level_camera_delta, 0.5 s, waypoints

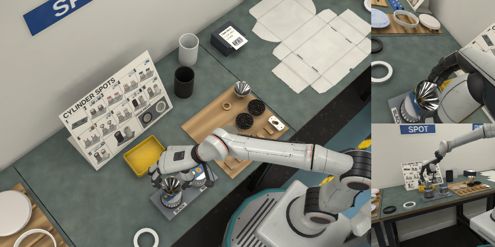R 10 1418 467, -4 98 -17, -99 -1 13, 70, tips 22 21 177, 34 112 178, 9 112 178, -15 60 80, -31 59 72. Base. Camera 1566, 4 89 45, 100 -4 0

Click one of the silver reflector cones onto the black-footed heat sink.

R503500498506500498485t501509499i499496499m500495499r500500500l501500500
